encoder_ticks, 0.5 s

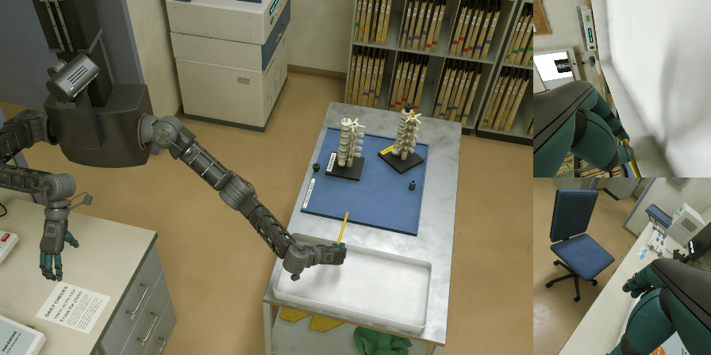R joints 110 7 -87 76 71 -90 76, 592 72 326, 3 2 -100, 99 -12 3, 96, tips 15 -12 123, 21 106 124, 4 106 125, -13 107 122. L joints 27 50 12 50 -31 -92 15, 301 860 62, -84 19 -51, -22 -98 0, 0, tips 15 -37 124, 16 -56 126, 7 -44 69, -10 -40 61. Torso joints 314. Base. Camera 1436 745 1604, -69 -7 -72, -9 100 -2
3295,2122,1063,2918,2850,1030,2913,96,15,-12,123,21,106,124,4,106,125,-13,107,122,2358,2613,2189,2622,1692,1004,2215,0,15,-37,124,16,-56,126,7,-44,69,-10,-40,61,314,0,0,2048

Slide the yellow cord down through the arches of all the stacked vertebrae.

3295,2122,1063,2918,2850,1030,2913,96,15,-12,123,21,106,124,4,106,125,-13,107,122,2334,2620,2223,2667,1716,991,2200,0,17,-52,119,19,-41,120,7,-44,64,-10,-41,57,314,0,0,2048
